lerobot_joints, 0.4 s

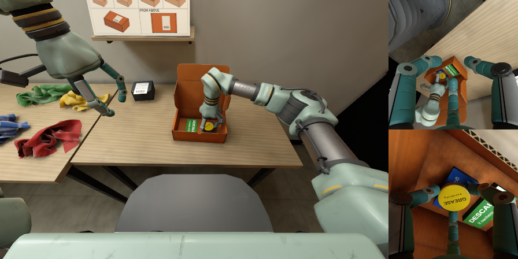R joints 81 20 -84 88 -136 114 124, 530 -70 35, 0 0 -100, 8 100 0, 53, tips 0 -34 147, 31 18 147, -30 17 147. L joints 105 49 -61 117 -116 144 102, 365 218 306, 0 -14 -99, 17 97 -14, 44, tips 0 29 147, 26 -15 147, -26 -15 147. Torso joints 269. Base. Head 0 50. Camera 103 1 519, 64 0 -77, 0 -100 0
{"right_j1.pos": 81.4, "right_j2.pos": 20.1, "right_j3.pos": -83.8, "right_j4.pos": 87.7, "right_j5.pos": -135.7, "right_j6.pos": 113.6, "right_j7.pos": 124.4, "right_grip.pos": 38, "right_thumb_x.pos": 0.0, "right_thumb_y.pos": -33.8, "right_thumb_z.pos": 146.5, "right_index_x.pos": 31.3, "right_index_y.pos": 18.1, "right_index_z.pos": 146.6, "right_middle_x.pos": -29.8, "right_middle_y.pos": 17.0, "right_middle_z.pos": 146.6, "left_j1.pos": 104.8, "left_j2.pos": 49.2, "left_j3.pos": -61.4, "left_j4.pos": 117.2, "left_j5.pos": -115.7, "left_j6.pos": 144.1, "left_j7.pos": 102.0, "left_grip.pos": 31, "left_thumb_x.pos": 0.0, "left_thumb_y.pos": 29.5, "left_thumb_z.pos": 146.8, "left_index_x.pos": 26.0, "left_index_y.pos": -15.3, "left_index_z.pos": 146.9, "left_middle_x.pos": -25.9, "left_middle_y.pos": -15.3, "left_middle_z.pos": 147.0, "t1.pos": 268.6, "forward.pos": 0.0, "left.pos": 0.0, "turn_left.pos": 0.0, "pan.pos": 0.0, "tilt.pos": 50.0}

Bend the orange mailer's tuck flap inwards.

{"right_j1.pos": 89.3, "right_j2.pos": 20.2, "right_j3.pos": -82.4, "right_j4.pos": 90.7, "right_j5.pos": -131.8, "right_j6.pos": 120.2, "right_j7.pos": 124.1, "right_grip.pos": 73, "right_thumb_x.pos": 0.0, "right_thumb_y.pos": -62.9, "right_thumb_z.pos": 146.6, "right_index_x.pos": 56.0, "right_index_y.pos": 32.1, "right_index_z.pos": 146.7, "right_middle_x.pos": -54.6, "right_middle_y.pos": 31.2, "right_middle_z.pos": 146.7, "left_j1.pos": 106.8, "left_j2.pos": 41.7, "left_j3.pos": -66.4, "left_j4.pos": 112.7, "left_j5.pos": -118.5, "left_j6.pos": 139.9, "left_j7.pos": 91.4, "left_grip.pos": 2, "left_thumb_x.pos": 0.0, "left_thumb_y.pos": 17.4, "left_thumb_z.pos": 142.0, "left_index_x.pos": 11.0, "left_index_y.pos": -6.5, "left_index_z.pos": 140.3, "left_middle_x.pos": -10.7, "left_middle_y.pos": -5.9, "left_middle_z.pos": 140.4, "t1.pos": 268.7, "forward.pos": 0.0, "left.pos": 0.0, "turn_left.pos": 0.0, "pan.pos": -0.1, "tilt.pos": 50.0}
